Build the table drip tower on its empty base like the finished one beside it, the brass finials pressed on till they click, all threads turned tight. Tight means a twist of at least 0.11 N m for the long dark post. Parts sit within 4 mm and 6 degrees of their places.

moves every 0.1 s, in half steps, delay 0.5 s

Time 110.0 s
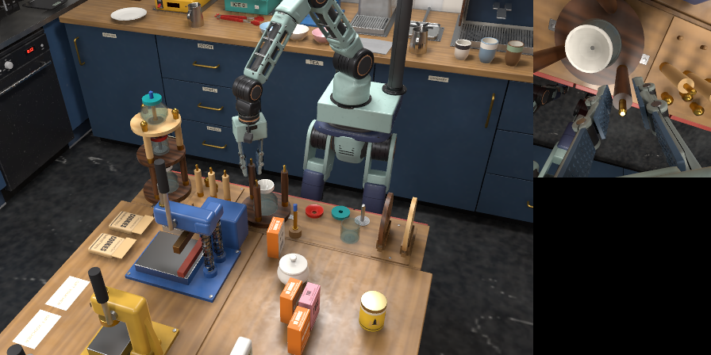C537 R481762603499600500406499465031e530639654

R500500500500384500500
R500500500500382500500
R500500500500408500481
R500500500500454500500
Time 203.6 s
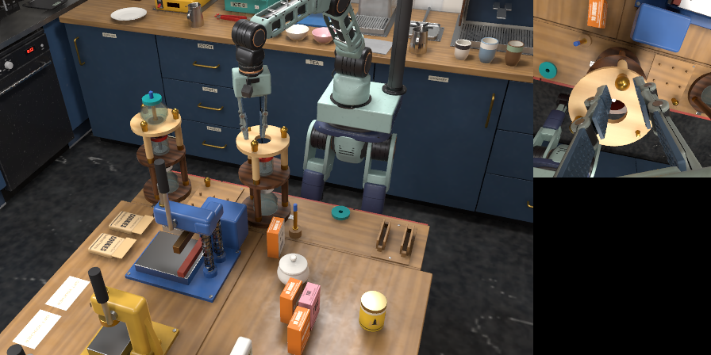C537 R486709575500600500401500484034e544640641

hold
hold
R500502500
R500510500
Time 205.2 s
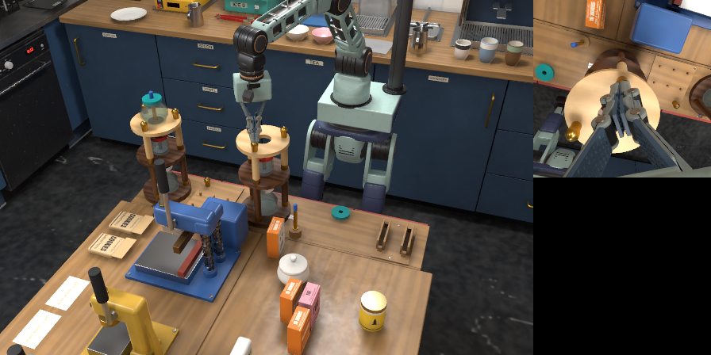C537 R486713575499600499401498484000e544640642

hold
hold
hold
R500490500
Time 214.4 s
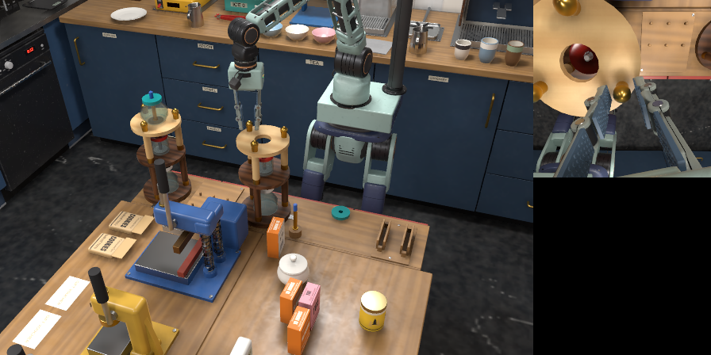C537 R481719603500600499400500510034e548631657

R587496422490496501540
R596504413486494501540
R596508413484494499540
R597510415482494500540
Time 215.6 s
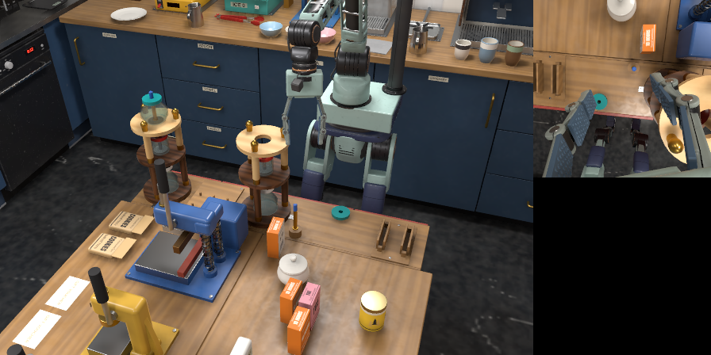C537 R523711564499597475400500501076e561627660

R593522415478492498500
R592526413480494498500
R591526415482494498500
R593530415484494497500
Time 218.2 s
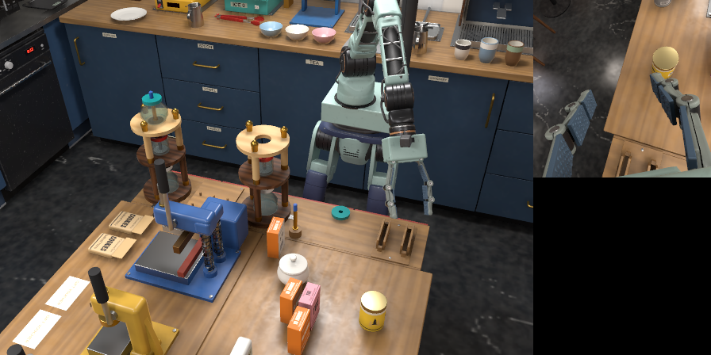C537 R583728509507579439401499488076e579641633

B495526485
B495528484
B494529483
B493531481
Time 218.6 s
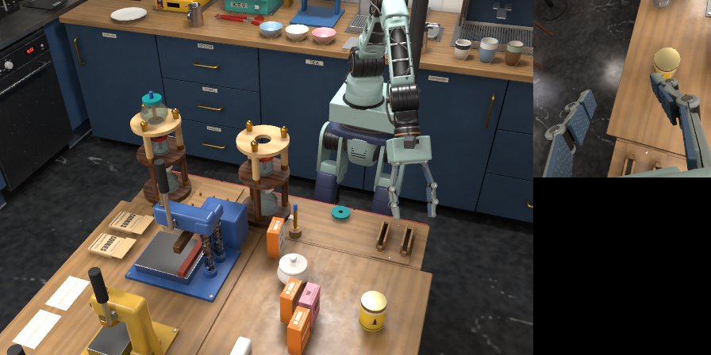C537 R585728507505579439400499491076e585641632

B493532481
B493534480
B493535480
B493537479
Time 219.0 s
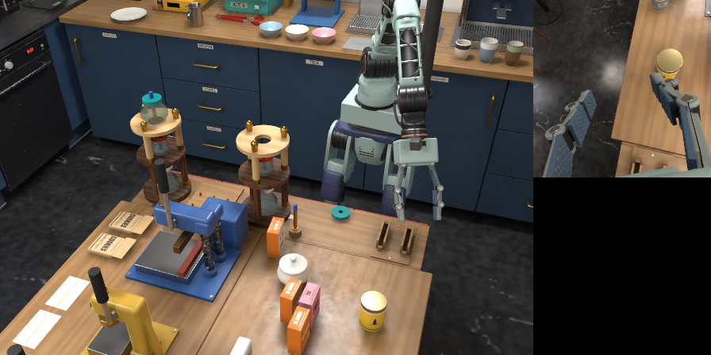C537 R588728504502579438400499496076e593641629

B493538478
B493538477
B492538477
B492539477
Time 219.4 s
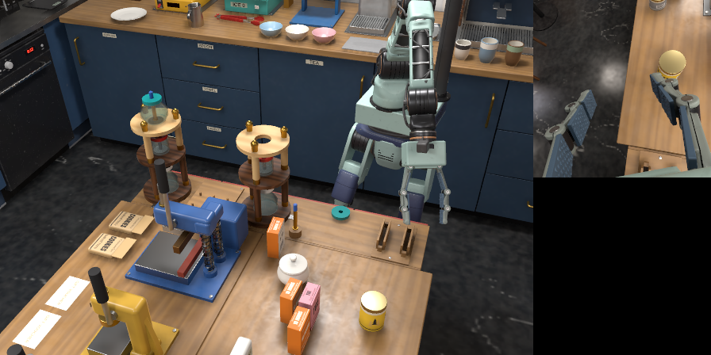C537 R591728501499579438400499502076e603641625

B492540477
B492540477
B492540476
B492541476
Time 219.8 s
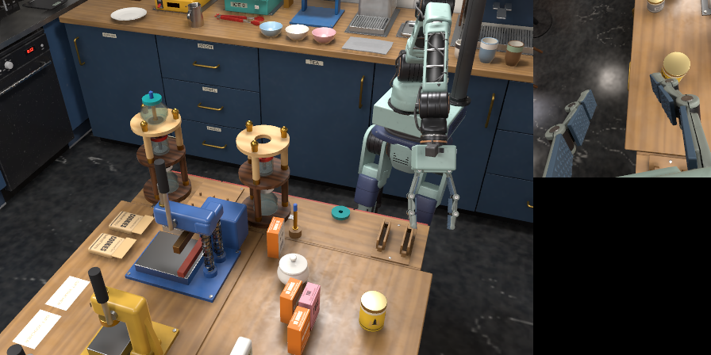C537 R595728496494579439400499509076e618641619

B492541476
B492540476
B492540477
B492540477
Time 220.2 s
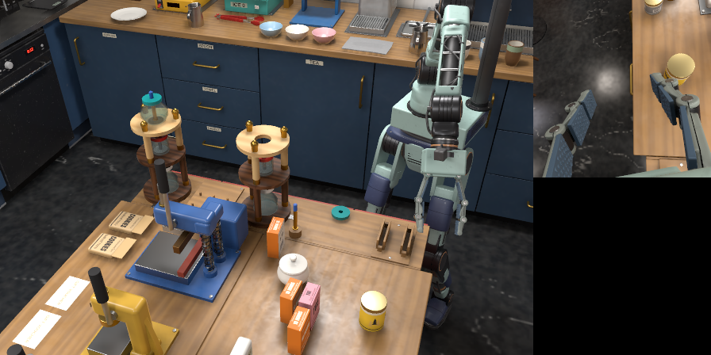C537 R598728493490579439401499515076e627641614

B492539477
B492538477
B493537478
B493537479
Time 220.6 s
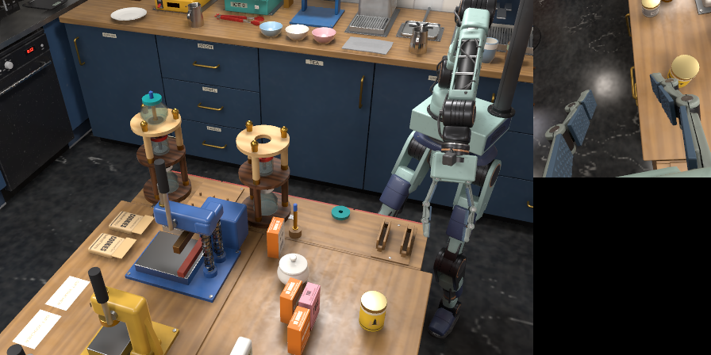C537 R600728488486579440403499522076e638641607

B493536479
B493535479
B493533480
B493532481
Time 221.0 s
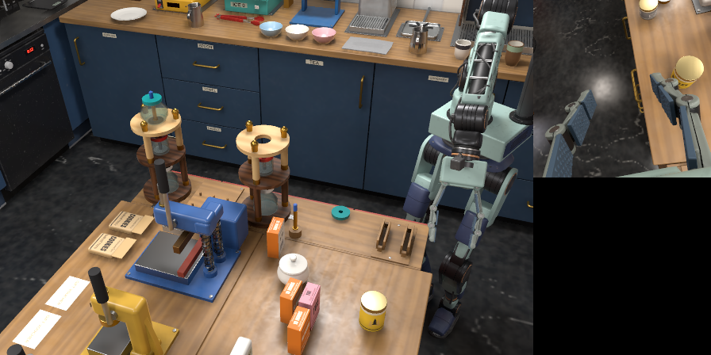C537 R603728483481579441404499529076e649641599

B493531482
B494529483
B495527484
B495526485
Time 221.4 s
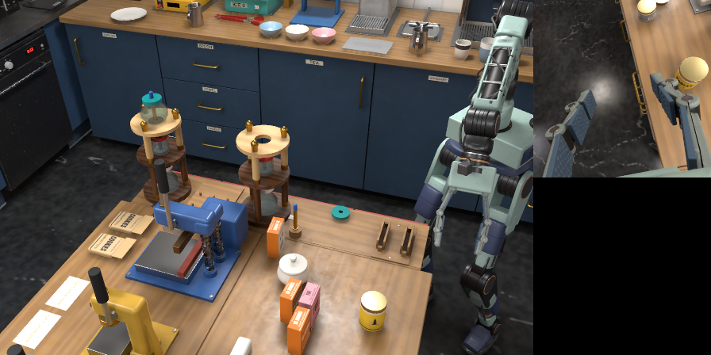C537 R605728478478579442406499535076e658641591

B495525486
B495523487
B496520488
B496518489
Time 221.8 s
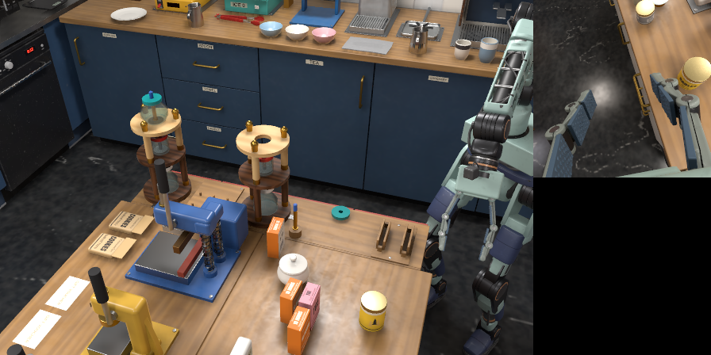C537 R606728474475579444409499540076e666641584

B496516491
B497514492
B498512493
B498509494
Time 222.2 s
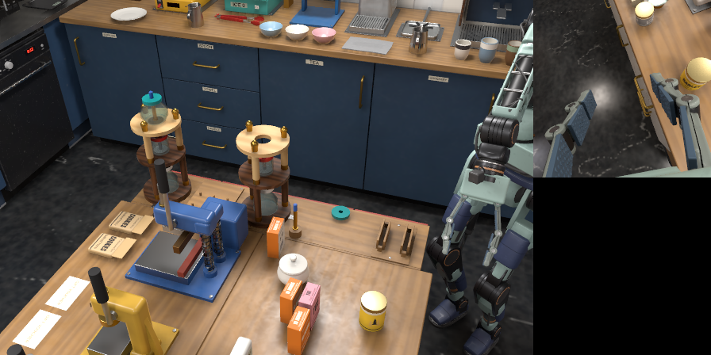C537 R608728471472579445411499545076e673641576

B498507495
B499505497
B499503499
B500502499
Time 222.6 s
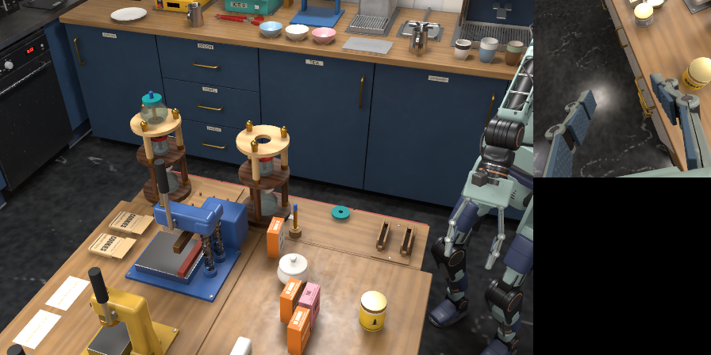C537 R608728469470579446412499547076e676641574

B501503498
B503506496
B504510494
B506514491
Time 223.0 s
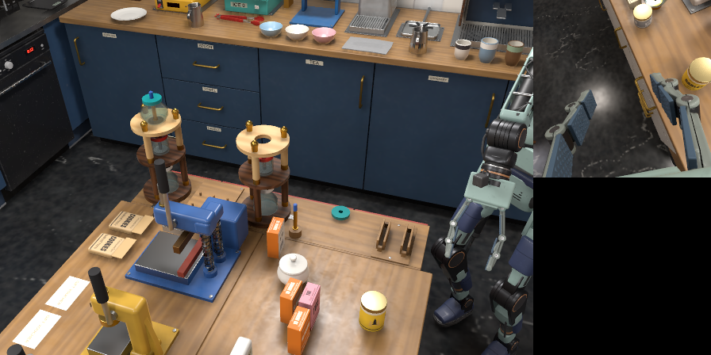C537 R608728468470579446412499548076e678641571

B507518489
B509521487
B510524485
B511526483
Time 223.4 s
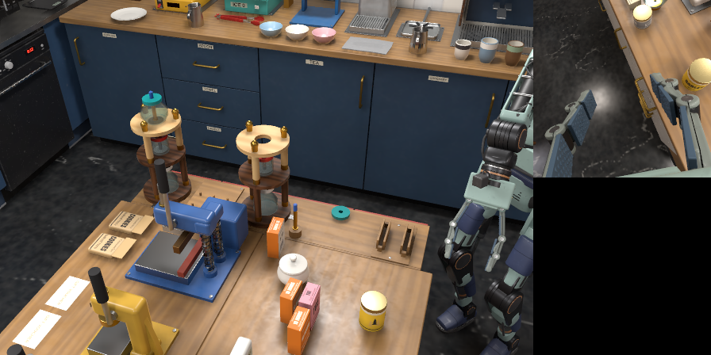C537 R607728467469579446413499549076e677641570

B512528481
B514531480
B515533479
B515535477
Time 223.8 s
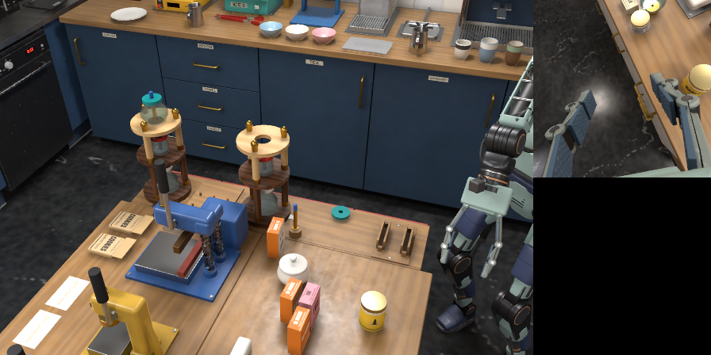C537 R604728463468579447414499552076e677641564

B515536477
B516538476
B517539475
B517538475
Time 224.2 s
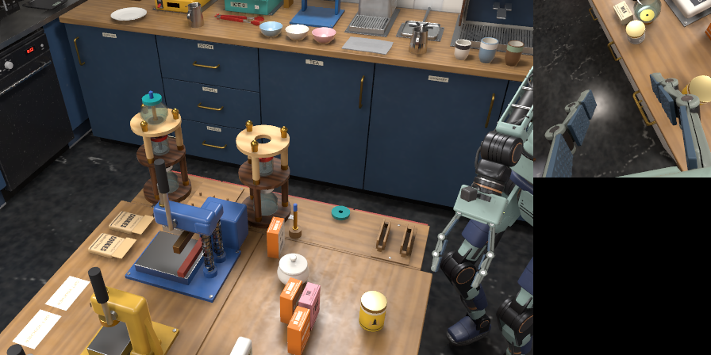C537 R597728456465579449417499556076e675641552

B517537476
B516537476
R500500500 B516537477
B515536477
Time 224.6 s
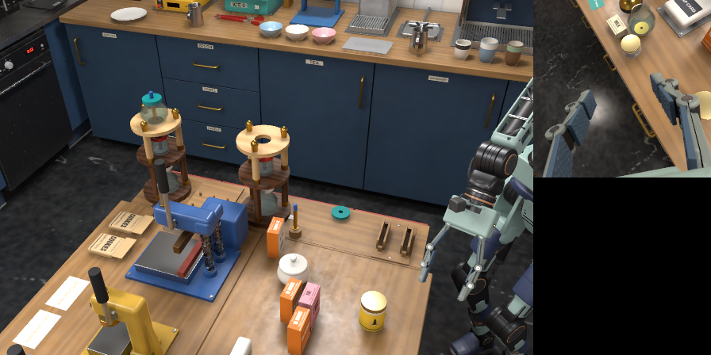C537 R587728447461579452422499562076e673641538

B515534478
B514532479
B513530481
B512528482
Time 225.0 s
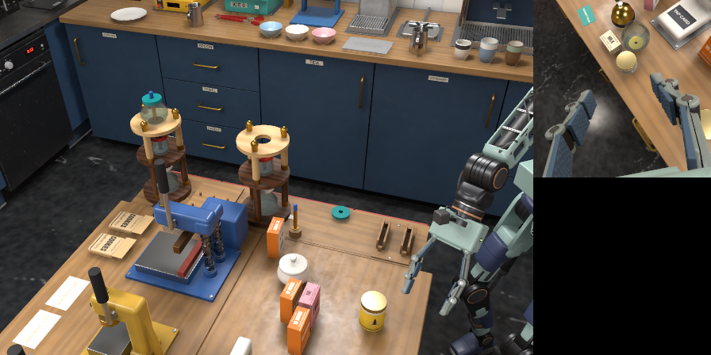C537 R577728439458579455426499568076e669641523

B511524484
B509522486
B508519488
B506516490
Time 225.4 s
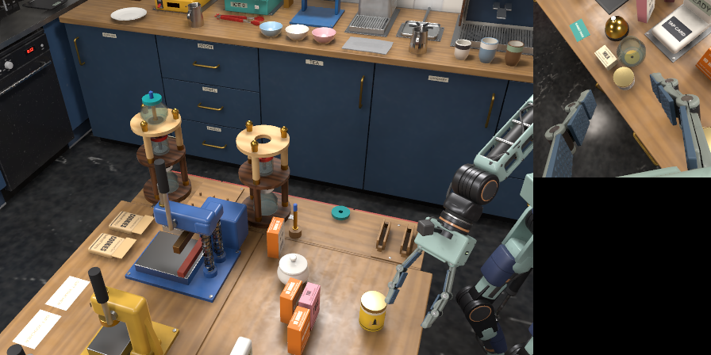C537 R567728432455579458431499573076e664641510

B505512492
B503508495
B502504497
hold
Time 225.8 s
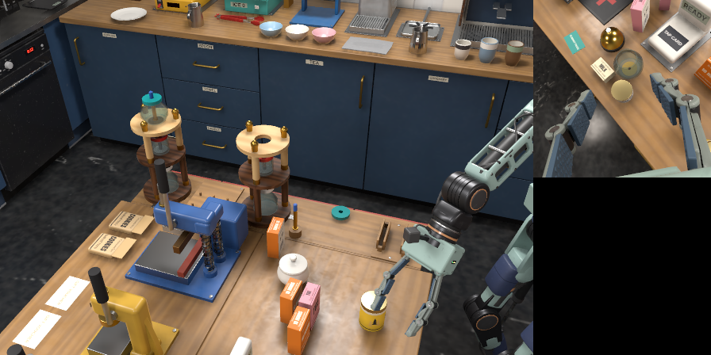C537 R559728428453579460435499576076e660641501

hold
hold
hold
R483526488502500498500
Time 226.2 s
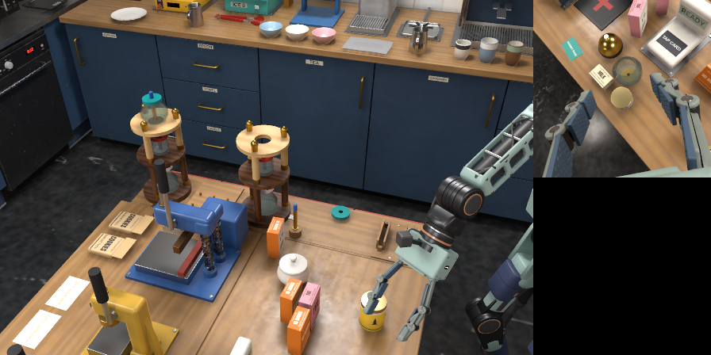C537 R555728426452579462437499578076e658641496

R465552473504500496500
R450582462505500493500
R446596457507500491500
R446604457507498489500
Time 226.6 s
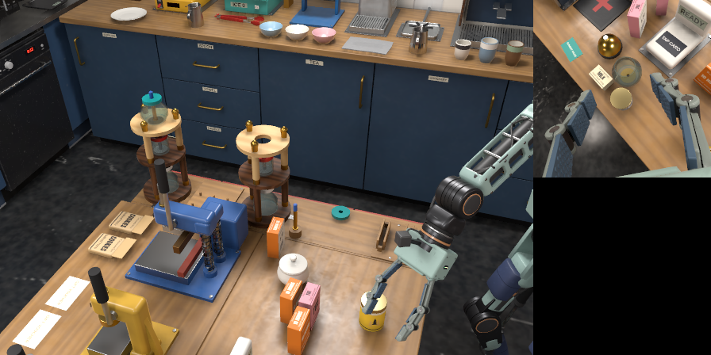C537 R555728426452579462437499578076e658641496

R450600458507498491500
R459582470506500495500
R472560478504500498500
R485530489
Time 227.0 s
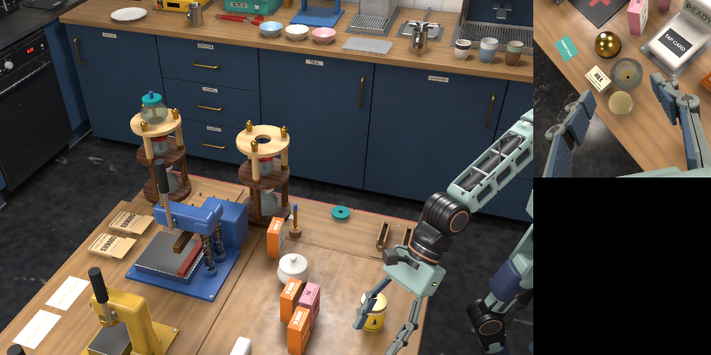C537 R548738421454581464437499578076e650650490

R494510497
hold
hold
R491518493
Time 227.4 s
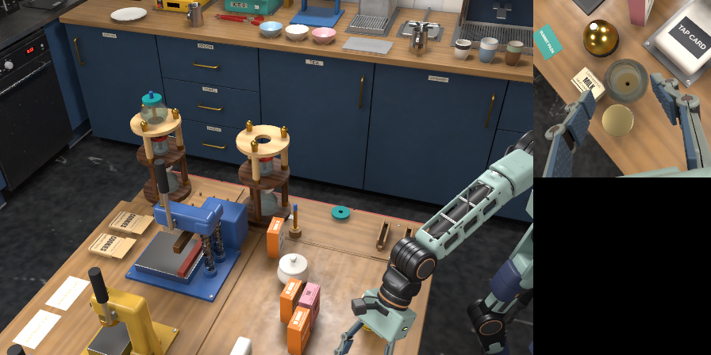C537 R538759412461586468436499577076e636674480

R485534487
R483542486
R483534488498500500500
R491520495
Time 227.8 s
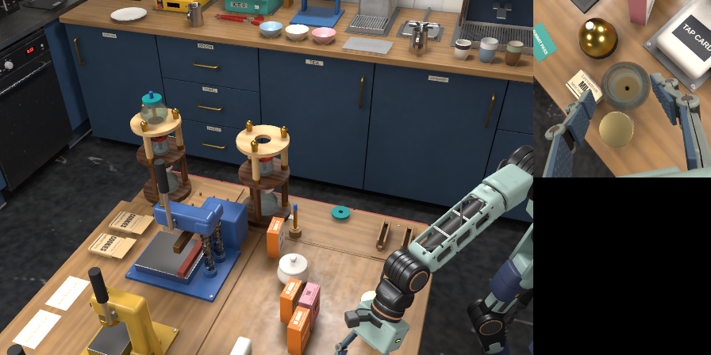C537 R536763411461587469436499577076e634679479

R496506498
hold
R500500500500500500475
hold
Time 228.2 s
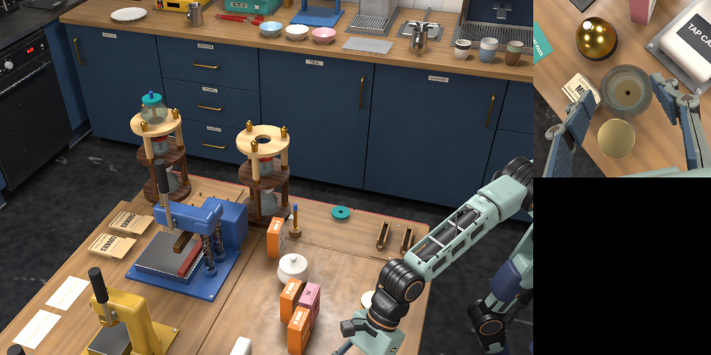C537 R533769409461587469436499577076e632688477

hold
hold
hold
hold
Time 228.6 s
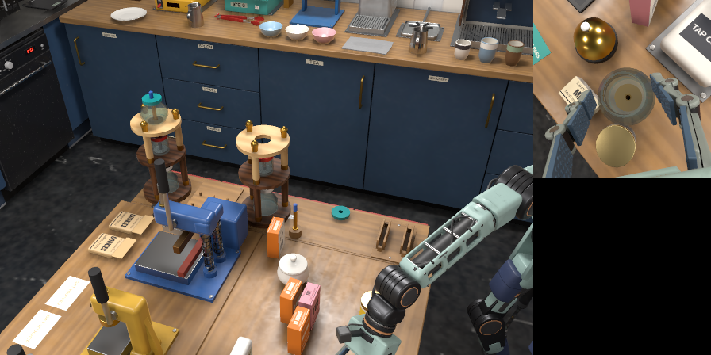C537 R532771408461586468436499577076e631691477

R500500500500500500492
hold
hold
hold
